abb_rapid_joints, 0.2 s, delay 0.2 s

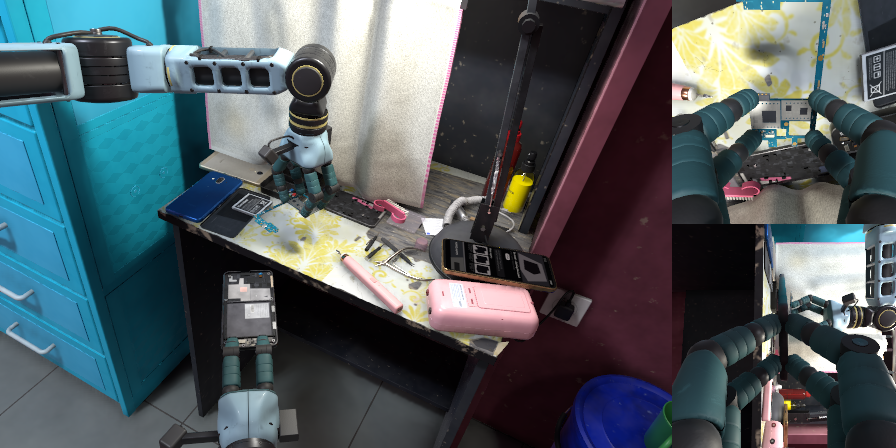R joints 13 32 -41 97 126 -43 -94, 433 25 46, 16 99 -1, 0 1 100, 0, tips 19 -8 130, 19 7 130, -19 7 130, -19 -8 131. L joints 74 41 -67 70 75 -97 -37, 575 294 73, 0 0 -100, -46 89 0, 36, tips 19 25 131, 19 -26 131, -19 -26 131, -19 26 131. Torso joints 550. Camera 371 -366 560, 30 73 -61, 95 -31 10
T_ROB_R: MoveAbsJ [13.5,32.2,-40.6,97.5,125.6,-42.7,-94.1], vmax, fine, tool0;
T_ROB_R: g_MoveTo 0.0;
T_ROB_R: Set_thumb [18.6,-8.4,129.8];
T_ROB_R: Set_index [18.6,7.2,130.4];
T_ROB_R: Set_middle [-18.6,7.2,130.4];
T_ROB_R: Set_ring [-18.6,-8.4,130.6];
T_ROB_L: MoveAbsJ [73.9,41.5,-67.4,69.9,74.7,-96.6,-37.4], vmax, fine, tool0;
T_ROB_L: g_MoveTo 35.6;
T_ROB_L: Set_thumb [18.6,25.4,131.1];
T_ROB_L: Set_index [18.6,-26.4,131.4];
T_ROB_L: Set_middle [-18.6,-26.3,131.3];
T_ROB_L: Set_ring [-18.6,25.6,131.2];
Set_torso [550.4];

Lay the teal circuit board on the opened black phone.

T_ROB_R: MoveAbsJ [13.4,32.1,-40.5,97.4,125.6,-42.8,-94.3], vmax, fine, tool0;
T_ROB_R: Set_thumb [18.6,13.7,116.8];
T_ROB_R: Set_index [18.6,-27.2,103.8];
T_ROB_R: Set_middle [-18.6,-27.0,104.1];
T_ROB_R: Set_ring [-18.6,27.3,103.8];
T_ROB_L: MoveAbsJ [70.6,44.0,-65.1,89.5,76.9,-99.9,10.1], vmax, fine, tool0;
T_ROB_L: g_MoveTo 20.9;
T_ROB_L: Set_thumb [18.6,15.4,128.4];
T_ROB_L: Set_index [18.6,-10.5,127.4];
T_ROB_L: Set_middle [-18.6,-11.3,127.4];
T_ROB_L: Set_ring [-18.6,10.7,127.3];
